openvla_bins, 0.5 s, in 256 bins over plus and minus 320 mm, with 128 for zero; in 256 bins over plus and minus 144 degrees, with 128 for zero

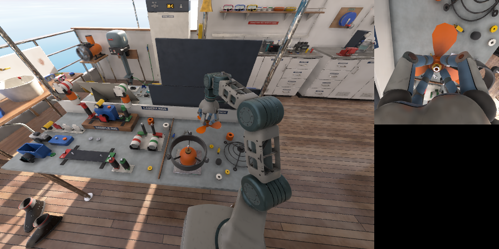R 123 -23 775, 0 71 70, -58 57 -58, 30, tips 0 -24 157, 25 0 157, 0 25 157, -24 0 157. Base. Head 9 45. Camera 737, 0 -71 -71

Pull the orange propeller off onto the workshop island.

131 149 155 128 128 128 24 128 128 128 128 128 128 128 128 128 128 128 128 128 128 128 128 128
